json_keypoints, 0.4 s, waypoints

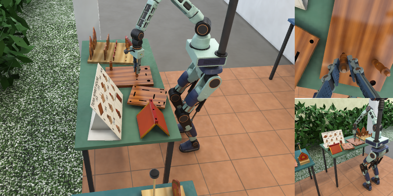R 493 38 844, 0 0 -100, 46 -89 0, 22. Base. Camera 702 1646 1903, -14 -76 -63, -99 15 4
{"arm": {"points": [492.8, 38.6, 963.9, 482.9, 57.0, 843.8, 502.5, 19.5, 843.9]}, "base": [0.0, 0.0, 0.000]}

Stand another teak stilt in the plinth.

{"arm": {"points": [492.4, 38.4, 957.1, 488.1, 47.3, 837.1, 497.3, 29.5, 837.2]}, "base": [-0.1, 0.2, 0.000]}
